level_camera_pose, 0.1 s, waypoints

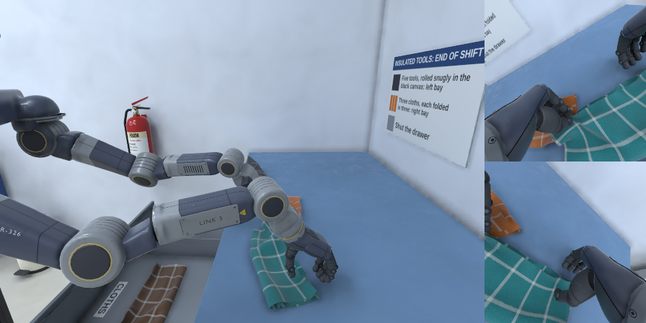R 129 423 491, -8 99 7, 98 7 20, 46, tips 14 16 124, 21 77 125, 4 77 125, -13 78 121, -27 79 109. L 91 416 675, 8 99 -11, -99 7 -13, 0, tips 15 -38 125, 22 -50 126, 3 -50 126, -13 -47 122, -28 -49 109. Base. Camera 1282, -1 30 95, 100 4 0
R532606373492599507598507520046t500500500i500500500m500500500r500500500l500500500 L523604419508599489401507487000t500500500i500500500m500500500r500500500l500500500 B500500500

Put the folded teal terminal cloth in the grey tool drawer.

R532608373492599507598507520046 L523604419509599489401507486000t501484495i498510496m501504498
